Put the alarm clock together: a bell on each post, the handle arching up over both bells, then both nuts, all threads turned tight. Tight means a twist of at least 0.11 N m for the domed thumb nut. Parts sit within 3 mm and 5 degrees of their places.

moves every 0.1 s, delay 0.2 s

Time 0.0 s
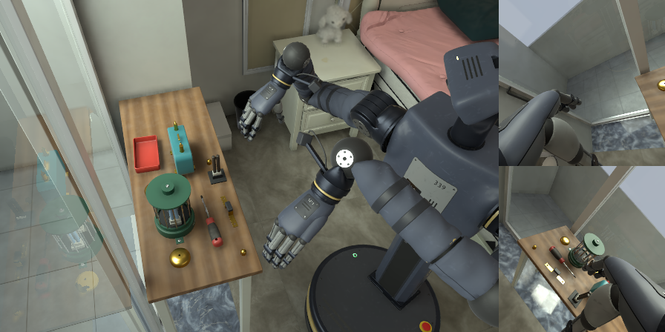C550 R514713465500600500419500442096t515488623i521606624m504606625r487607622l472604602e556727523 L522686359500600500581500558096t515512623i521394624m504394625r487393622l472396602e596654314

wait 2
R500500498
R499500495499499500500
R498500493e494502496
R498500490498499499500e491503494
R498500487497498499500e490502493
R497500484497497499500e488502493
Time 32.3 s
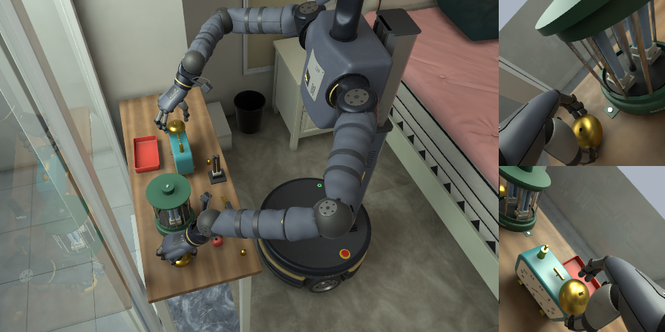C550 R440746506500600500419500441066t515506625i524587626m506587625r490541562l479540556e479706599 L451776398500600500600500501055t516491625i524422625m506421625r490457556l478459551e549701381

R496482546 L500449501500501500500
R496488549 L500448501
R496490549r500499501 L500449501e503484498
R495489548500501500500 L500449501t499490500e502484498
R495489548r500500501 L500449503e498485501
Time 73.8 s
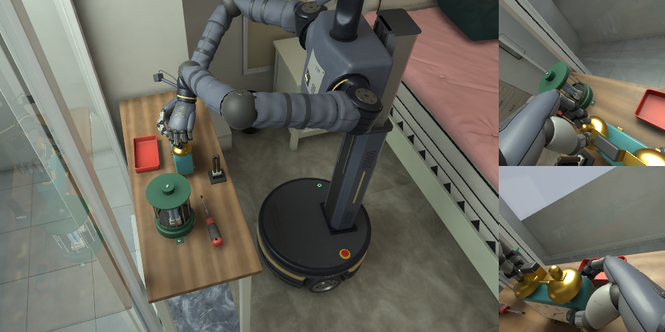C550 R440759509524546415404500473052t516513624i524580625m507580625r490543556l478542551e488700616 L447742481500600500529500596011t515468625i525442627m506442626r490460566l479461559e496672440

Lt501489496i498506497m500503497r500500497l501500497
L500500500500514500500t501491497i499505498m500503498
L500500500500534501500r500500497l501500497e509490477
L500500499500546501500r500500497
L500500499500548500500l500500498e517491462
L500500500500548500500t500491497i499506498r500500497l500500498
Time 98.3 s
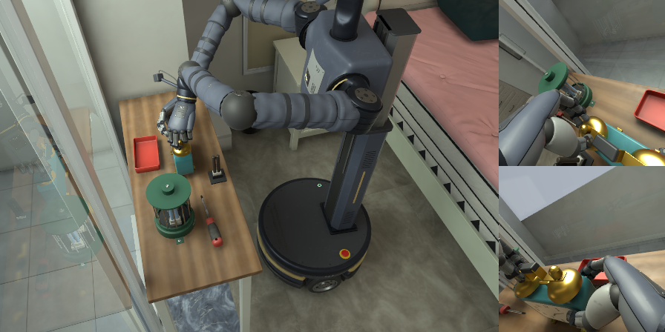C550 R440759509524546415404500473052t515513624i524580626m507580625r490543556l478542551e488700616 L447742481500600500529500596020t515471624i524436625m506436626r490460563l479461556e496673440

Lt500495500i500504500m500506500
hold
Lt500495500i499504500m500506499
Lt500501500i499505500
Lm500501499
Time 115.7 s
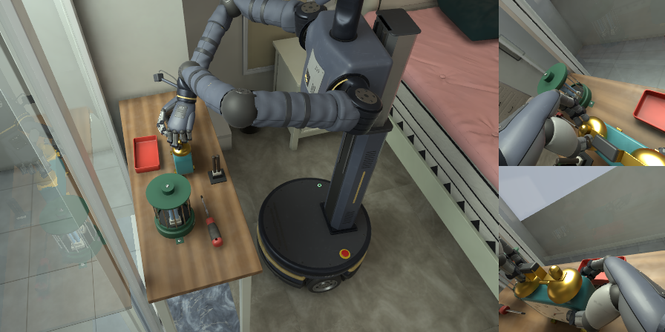C550 R439759509524546415404500473052t516513624i524580626m506580625r490543556l478542551e488701616 L447743481499600500529500596021t515471625i524436625m506436626r490460564l479461559e496671440

L500500500t500494500i500504501m500505500r500500501
hold
Li500505500m500506500
Lt500500499i500507500m500506500
Li500507499m500503499
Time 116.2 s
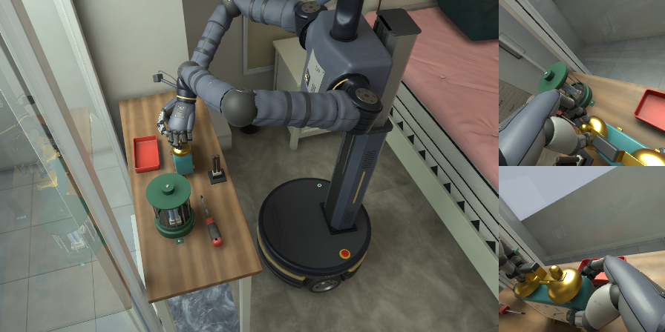C550 R439759509524546415404500473052t516513624i524580626m506580625r490543556l478542551e488700616 L447743481500600500529500596013t515468625i524439626m506440626r490460565l479461560e496671441

Lt500496499i499502499
Lt501490498i499501499m500503498r500499499l500500499
Lt501485497i499502499m500504498r500500497l501500497
L500500500500504500500t501489497m500503498
L499500500500522500500i499504498m500504498r500500497
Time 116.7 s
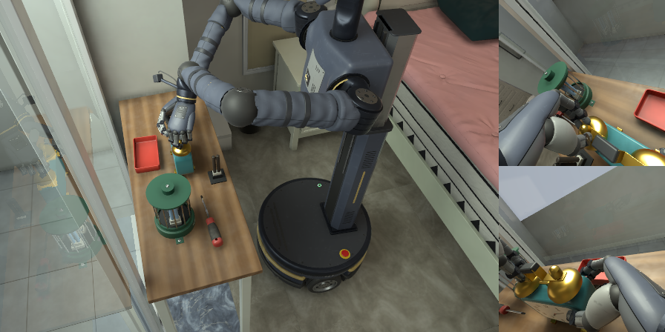C550 R439759509524546415404500473052t515513624i524580626m506580625r490543556l478542551e488700616 L447743481500600500529500596010t515467625i524442626m506442625r490460565l479461559e496671441

L499500499500539500500m500505498r500500497l500500497
L500500499500547501500e515489465
L500499499500549501500t500490497m500505498r500500497
L500499500500549500500t500488497i499505499m500505498r500500497l500499498e519495462
L500500500500548500500l501499498
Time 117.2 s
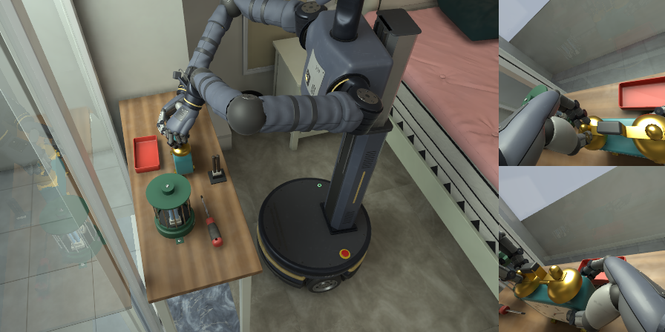C550 R439759509524546415404500473052t516513624i524580626m506580625r490543556l478542551e488700616 L447743481500600500570500571009t516466624i524442625m506442625r491460561l479461555e500668431

L500500499501548500500r499499498l500499498e522502462
L500500499501547500500t499488496i499505498l500499498
L500500499501543500500
L500500499501538500500r500499499l500499499e512498486
L499500500501529500500
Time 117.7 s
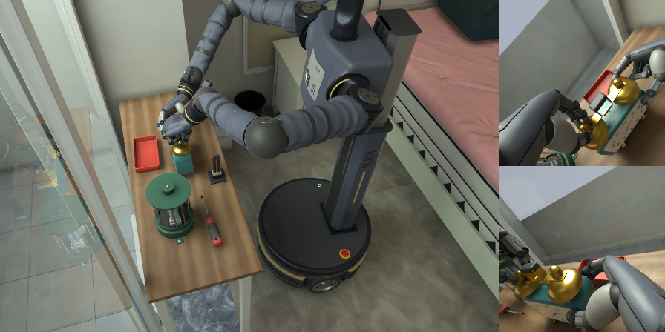C550 R439759509524546415404500473052t515513624i524580626m506580625r490543556l478542551e488700616 L447743481500600500598500481009t516465625i524442626m506442625r490459557l478459552e510668412

L499499500500515500500
Li499506498m500506497r500498499
hold
L499500500501500500500
hold
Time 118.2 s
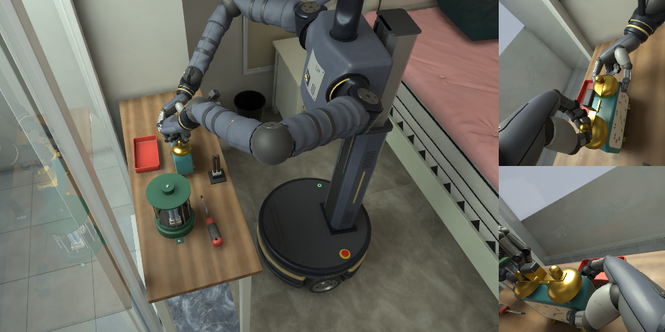C550 R439759509524546415404500473052t515513624i524580626m506580625r490543556l478542551e488700616 L447743481500600500586500449009t516465624i524441625m506442625r490458556l478458551e513668407

hold
L500499500500492500500t499493498i499503499m500503499
L500500500500483500500t500499500i500501500m500501500
L500500501499469500500t500501500i500499500m500499500e492509506
L500500500499457500500t501502500i500497500m500498500e485517512
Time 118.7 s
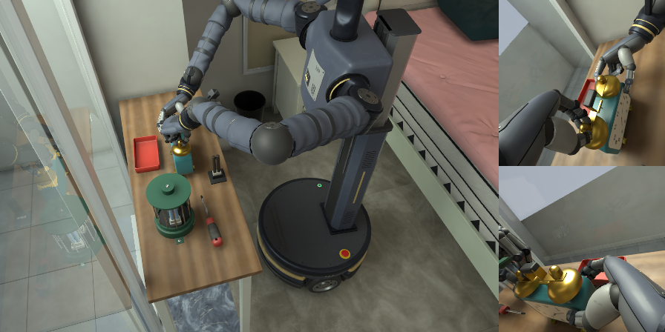C550 R439759509524546415404500473052t515513624i524580626m506580625r490543556l478542551e488700616 L447743481500600500590500456009t516466624i524442625m507441625r490457556l478458551e513668407

L499500500500450500500t500503500i500496500m500497500
L499500501500446500500t500504500i500495500m500496500r500501501l500501501
L499500502500444500500t500504500i499496500r500501502l500501504e474499545
L500501501499444500500i499498500r500502506l500501503
L500501500499444499500t499500500r500501504l501501506e479503548
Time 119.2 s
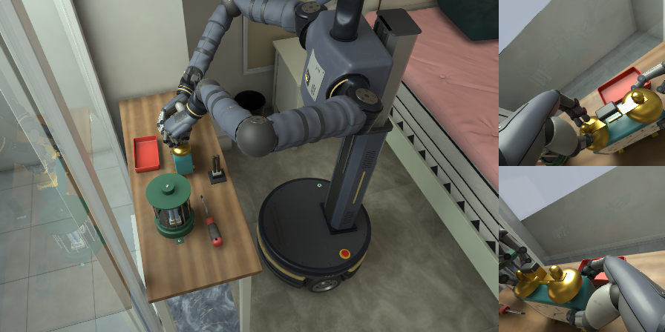C550 R439759509524546415404500473052t515513624i524580626m506580625r490543556l478542551e488700616 L447743481500600501592500538019t516470625i525436626m507437626r490458556l478459552e505672417

L500501500500444499500r500503504l501501504e483503546
L501500501499460499500r500502503l501501504
L501500501499482499500r500501503l500500502
Lr500500502
Ll500500501
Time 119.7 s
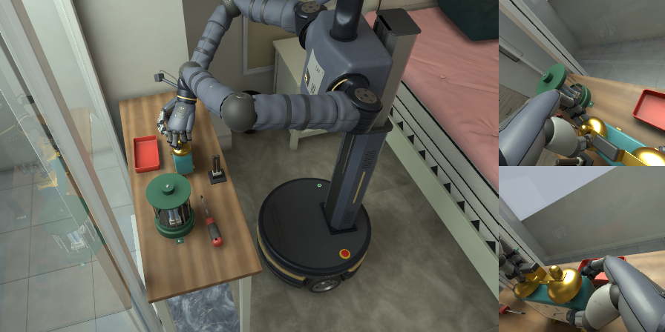C550 R439759509524546415404500473052t515513624i524580626m506580625r490543556l478542551e488700616 L447743481499600500530500595021t515471625i524435626m507436626r490461563l479461558e496673439

Lt500497500i500503500m500503500r500499502
Lt500494500i500506500m500506500
Lt500494500
Lt500494500i500506500m500506500
Lt500499499i500506499m500501499
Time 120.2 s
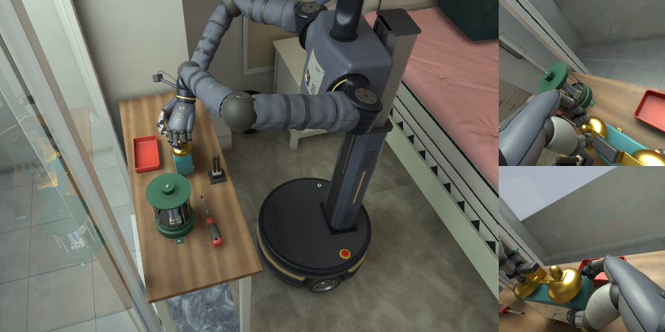C550 R439759509524546415404500473052t515513624i524580626m506580625r490543556l478542551e488700616 L447743481500600500529500596014t515468625i524439626m507439626r490460566l479461560e496674440

Li500506500
Lt500493498i500502499m500504498
Lt501488497i499502499m499506498r500500498l500500498
L500500500500501500500t501487497i499503498m499507498r500500497l501500497
L500500500500515500500
